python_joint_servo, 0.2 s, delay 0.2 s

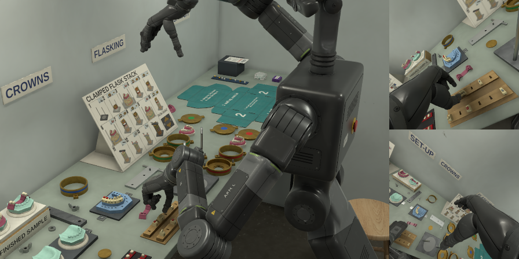R joints 128 4 -83 79 -91 98 -106, 431 74 511, 0 0 -100, 100 0 0, 96, tips 15 -12 123, 21 106 124, 4 106 125, -13 107 122, -28 104 102. L joints 23 45 -45 127 18 -83 56, 388 187 61, 0 0 -100, -100 0 0, 11, tips 15 -29 124, 15 -66 126, 7 -43 74, -10 -40 66, -22 -39 59. Torso joints 382. Base. Camera -288 1313 944, 40 -81 -43, -90 -44 0
right.servo_j([2.227, 0.070, -1.443, 1.370, -1.588, 1.702, -1.843])
right.gripper.move(0.096)
right.move_thumb(0.015, -0.012, 0.123)
right.move_index(0.021, 0.106, 0.124)
right.move_middle(0.004, 0.106, 0.125)
right.move_ring(-0.013, 0.107, 0.122)
right.move_little(-0.028, 0.104, 0.102)
left.servo_j([0.394, 0.792, -0.792, 2.225, 0.310, -1.453, 0.985])
left.gripper.move(0.011)
left.move_thumb(0.015, -0.029, 0.124)
left.move_index(0.015, -0.066, 0.126)
left.move_middle(0.007, -0.043, 0.074)
left.move_ring(-0.010, -0.040, 0.066)
left.move_little(-0.022, -0.039, 0.059)
torso.move(0.382)
base.move(0.000, 0.000, 0.000)

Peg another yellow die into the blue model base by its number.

left.servo_j([0.382, 0.789, -0.799, 2.208, 0.298, -1.431, 0.981])
left.gripper.move(0.010)
left.move_index(0.015, -0.064, 0.125)
left.move_middle(0.006, -0.044, 0.074)
left.move_ring(-0.010, -0.040, 0.065)
left.move_little(-0.021, -0.039, 0.059)
